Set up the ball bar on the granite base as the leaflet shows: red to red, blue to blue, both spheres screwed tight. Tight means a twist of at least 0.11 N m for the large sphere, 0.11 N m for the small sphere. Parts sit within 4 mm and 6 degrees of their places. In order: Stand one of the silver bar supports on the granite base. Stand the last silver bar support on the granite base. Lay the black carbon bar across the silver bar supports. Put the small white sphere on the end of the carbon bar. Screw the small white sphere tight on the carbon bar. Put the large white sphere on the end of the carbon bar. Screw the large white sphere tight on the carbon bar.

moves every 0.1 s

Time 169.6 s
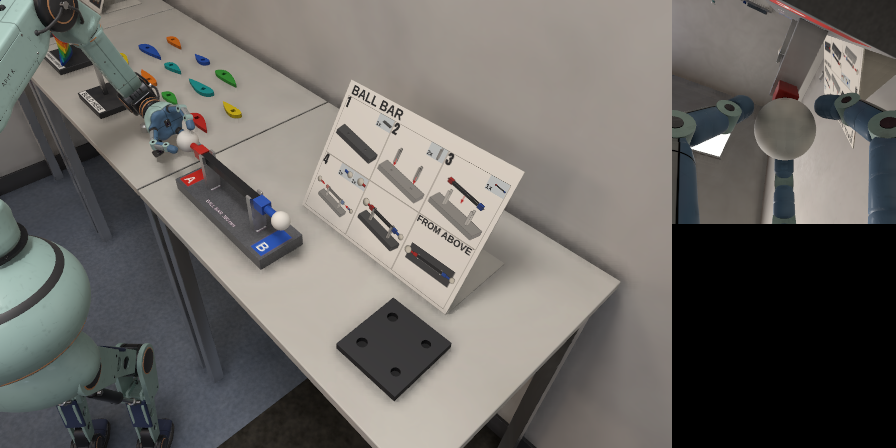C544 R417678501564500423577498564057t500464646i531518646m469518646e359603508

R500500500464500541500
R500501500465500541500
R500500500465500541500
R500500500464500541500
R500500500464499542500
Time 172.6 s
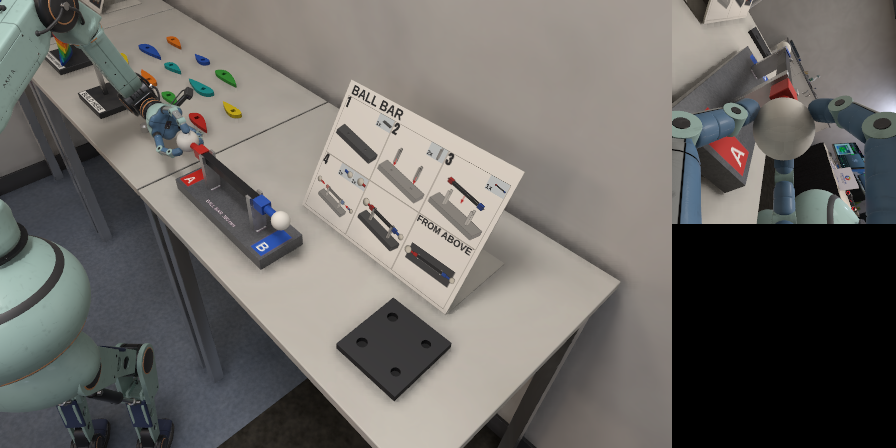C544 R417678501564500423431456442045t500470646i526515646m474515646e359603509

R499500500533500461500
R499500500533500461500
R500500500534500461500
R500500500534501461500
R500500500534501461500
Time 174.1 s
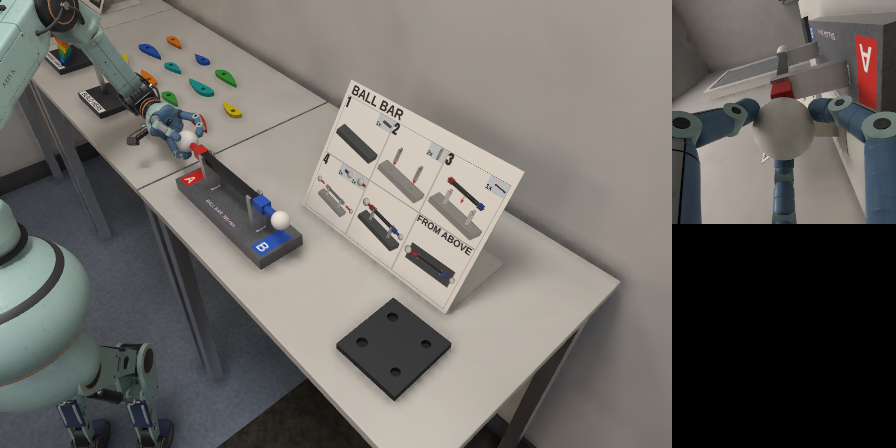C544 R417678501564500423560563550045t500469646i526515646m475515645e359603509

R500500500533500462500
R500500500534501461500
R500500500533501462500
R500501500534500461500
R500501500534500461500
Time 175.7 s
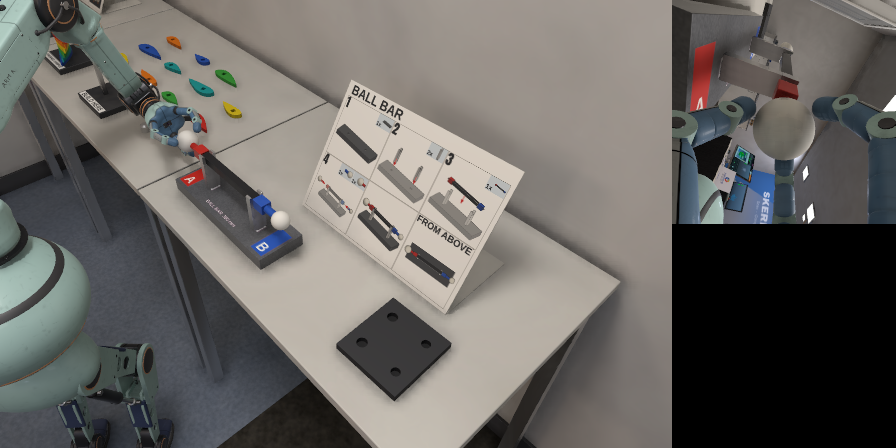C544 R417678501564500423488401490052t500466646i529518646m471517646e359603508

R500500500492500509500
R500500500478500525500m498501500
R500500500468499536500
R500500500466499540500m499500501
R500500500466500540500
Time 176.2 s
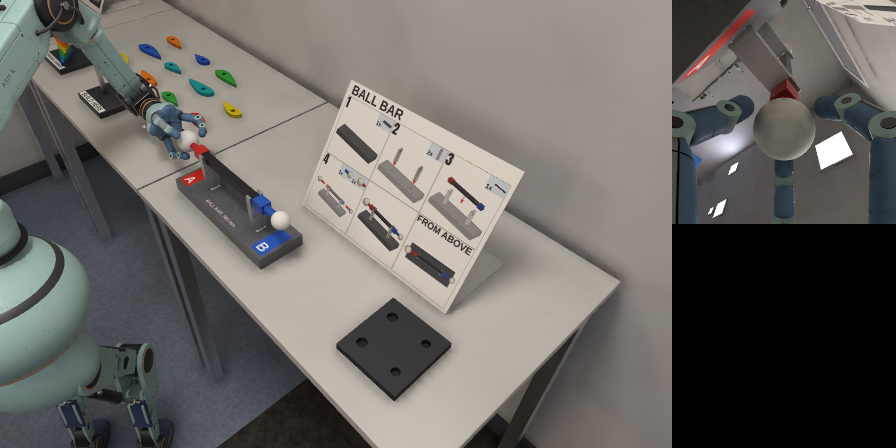C544 R417678501564500424535411529056t500464646i531518646m469518646e359603508

R500500500466500539500t500499500
R500500500466500539500i501500501
R500500500466500540500
R500500500466500539500
R500500500466500540500
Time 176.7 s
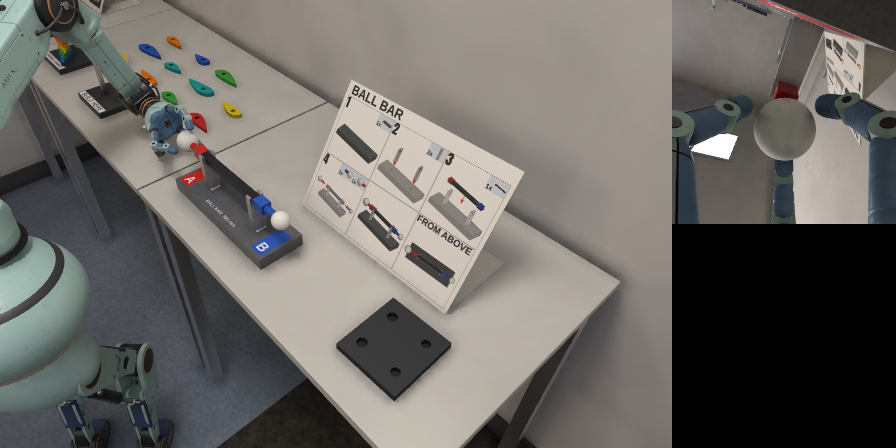C544 R417678501564500423575481563057t500463646i532518647m469518647e359603508

R500500500466500540500
R500500500465499540500
R500500500465499540500
R500500500466500539500
R500500500466500539500
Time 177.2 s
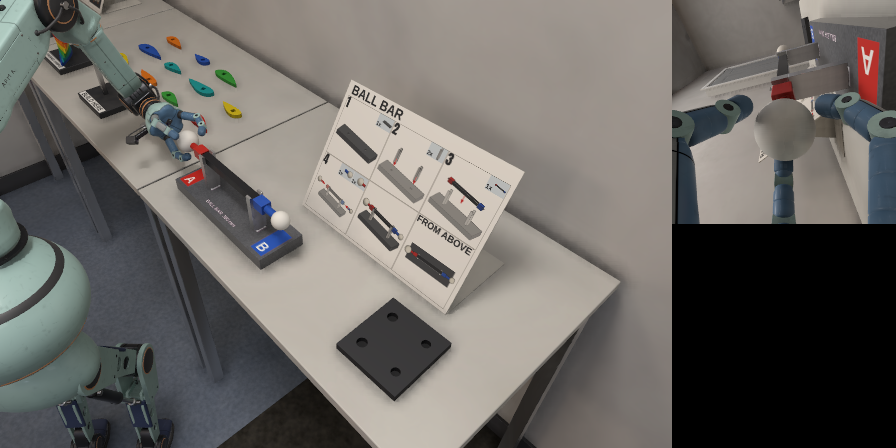C544 R417678501564500423548578540057t500463646i532518647m469518647e359603508

R500501500465500540500
R500500500466500540500
R500500500466500540500
R500500500466499539500
R500500500466499539500
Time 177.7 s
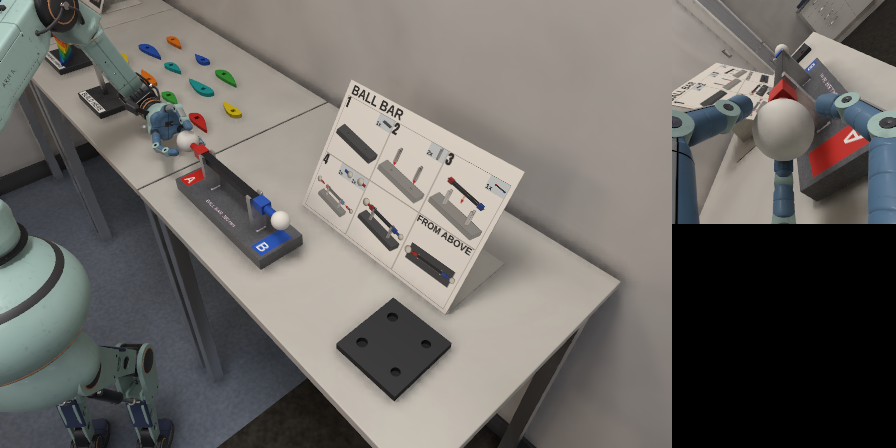C544 R417678501564500423482597485057t500463646i532518647m469518647e359603508

R500500500466500539500
R500500500466500539500
R500500500466500540500
R500500500466500540500
R500500500465499540500
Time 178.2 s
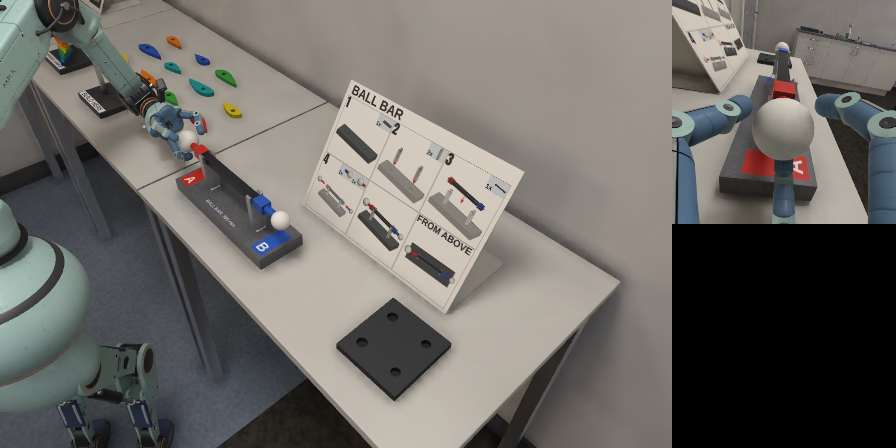C544 R417678501564500423425523438057t500463646i532518647m469518647e360603509

R500500500466499540500
R500500500466500539500t500511501i491495500m505497500
R500500500466500539500
R500500500474500531500t500505500i495497499m505497499
R500500500488500515500t500502499i498498499m502499499
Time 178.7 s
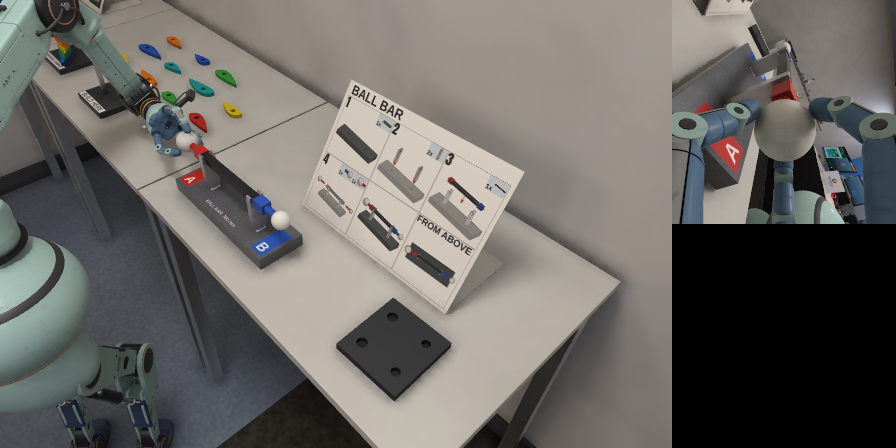C544 R417678501564500423441436451047t500470648i527516648m471516647e360603509

Rt500507497i492494496m508496497
Rt500513495i485491494m514493495
Rt500516494i481489492m518490493
R500500500507500491500i482489493
R500500500520500476500
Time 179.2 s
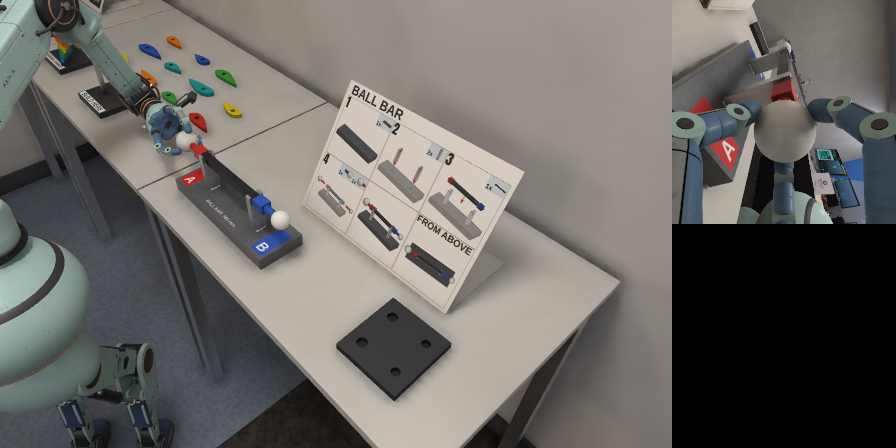C544 R417678501564500423439438450044t500471646i526515646m473515646e360603509

R500500500529500467500
R500500500532500464500
R499500500531500464500
R499500500531500463500
R500500500532501462500
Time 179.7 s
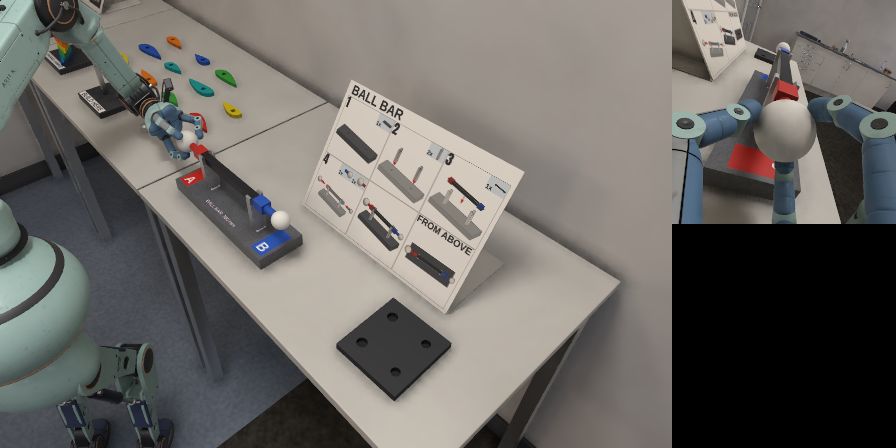C544 R417678501564500424426522437044t500471646i526515647m474515646e359603508

R500500500532501463500
R500500500532500463500
R500500500532500463500
R500501500531501464500
R500501500532501463500
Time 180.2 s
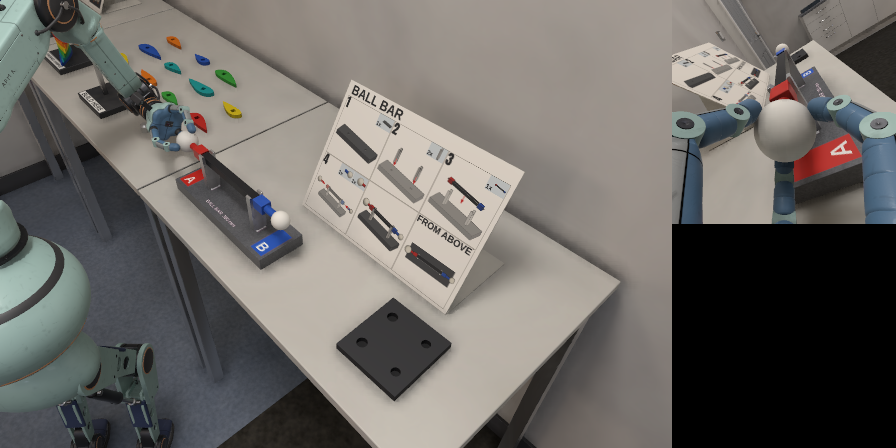C544 R417678500564500423469592474044t500471646i527515647m474515646e360603508

R500500500532500463500i481490492m515490494
R501500500531500463500
R501501500532501463500
R501501500532501463500
R500500499525500471500
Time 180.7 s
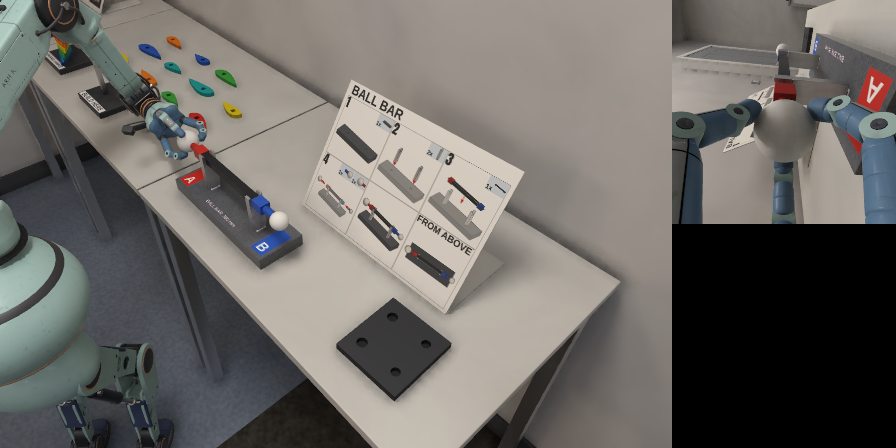C544 R417678500564500423538587531044t500471646i526515647m473515646e360603508

R500500499512500487500
hold
hold
R501500500507500492500
R501500500514500483500
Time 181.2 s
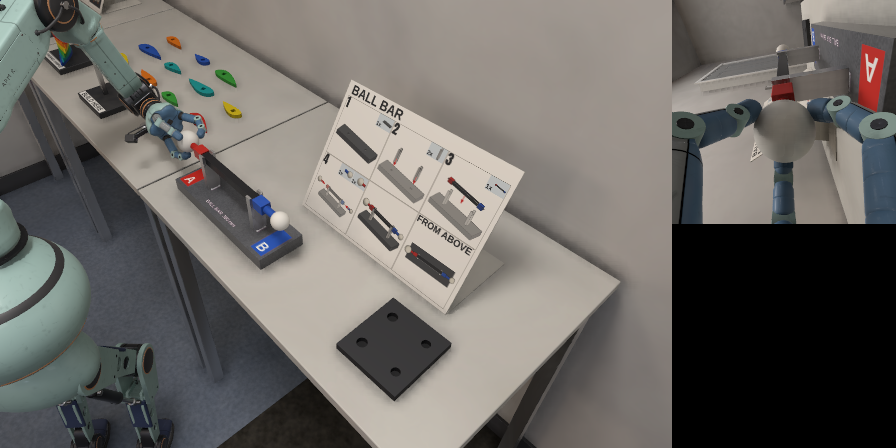C544 R417678500564500424551574543044t500471646i526515647m473515646e360603508

R500500500517501480500
R500500500517501480500
R500500500517500480500
R500500500517500481500
R500500500518500480500
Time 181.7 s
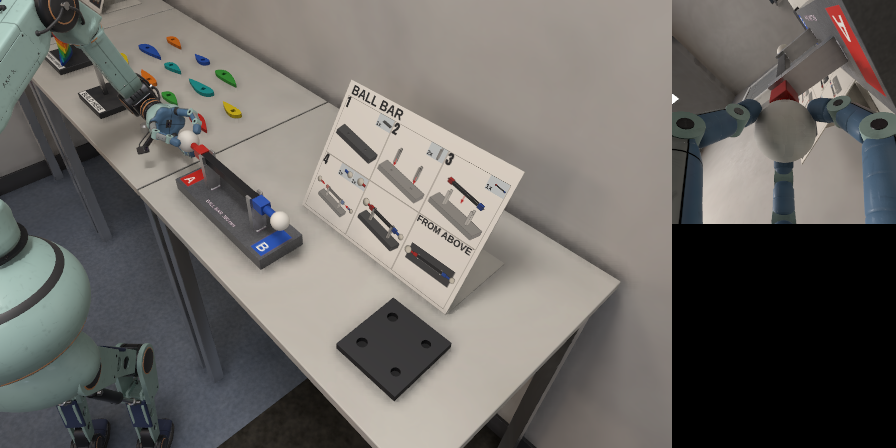C544 R417678500564500423573532561044t500471646i526515647m473515646e360603508

R500500500517500480500
R500500500517500480500
R500500500517501481500
R500500500517501481500
R500500500517500480500
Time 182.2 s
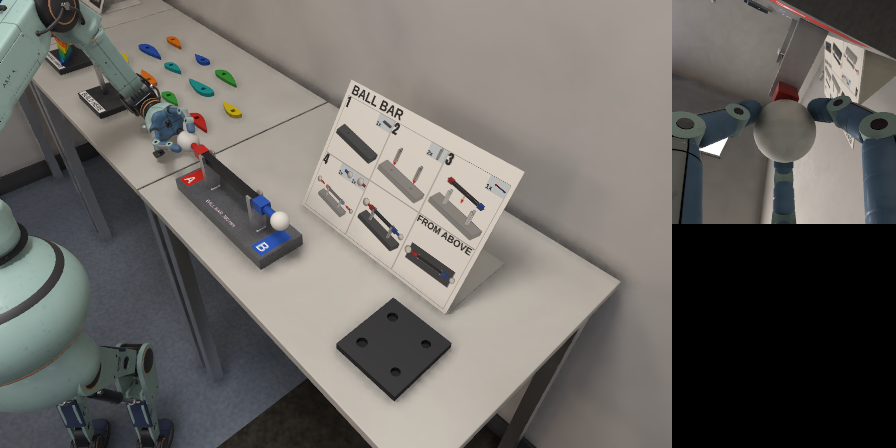C544 R417678500564500423576483563044t500471646i526515647m473515646e360603508

R500500500518500480500
R500500500518500480500
R500499500517500481500
R500499500517500481500
R500500500517500481500
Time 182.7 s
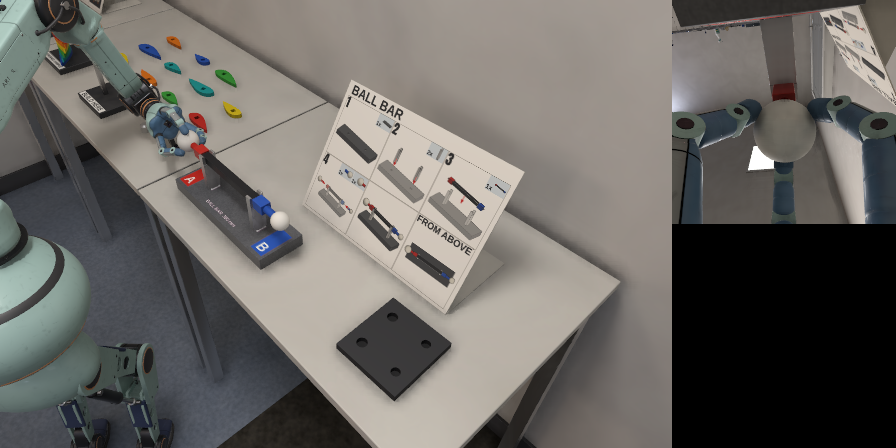C544 R417678500564500424560437550044t500471646i526515647m473515646e360603508

R500500500517501480500
R500500500517501480500
R500500500517500481500
R500500500517500480500
R500499499517500480500
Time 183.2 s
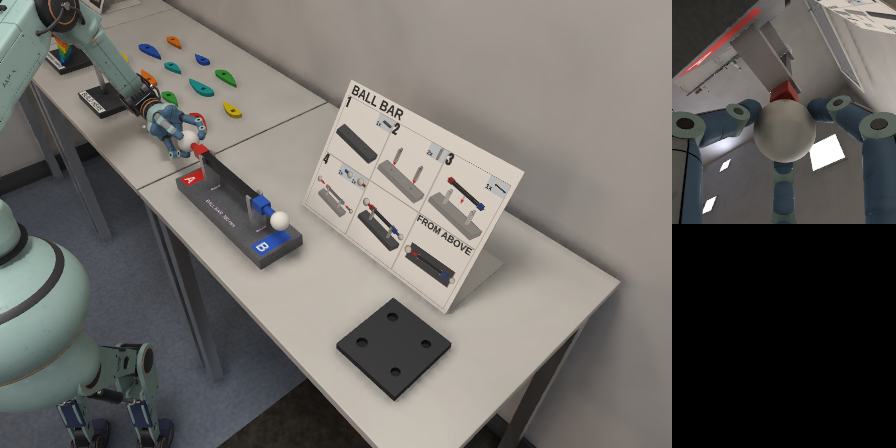C544 R417678500564500423529407525044t500471646i526515647m473515646e360603508

R500500500517500480500
R500500500517500481500
R500500500518500481500
R500499500516500482500m515489494
R500500500510500488500
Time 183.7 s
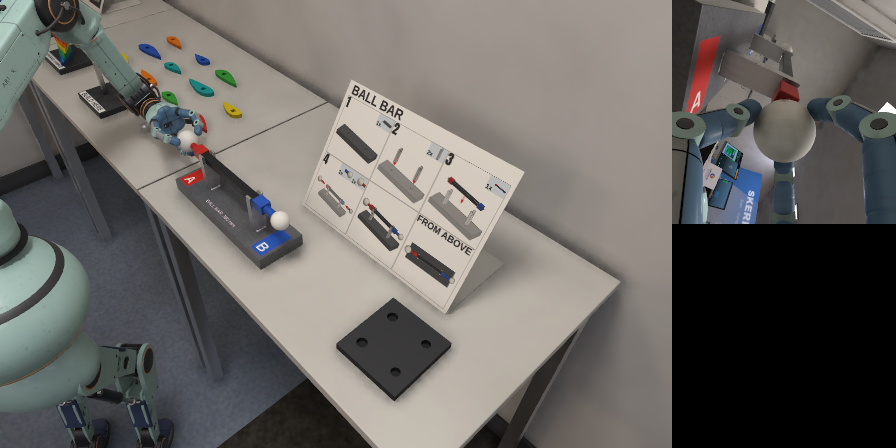C544 R417678500564500423492401494044t500471646i526515646m473515646e360603508

R500500500
hold
hold
R500500500499500501500t500507498i491495497m508494498
R500500500499500502500t500501500i499500500m501500500
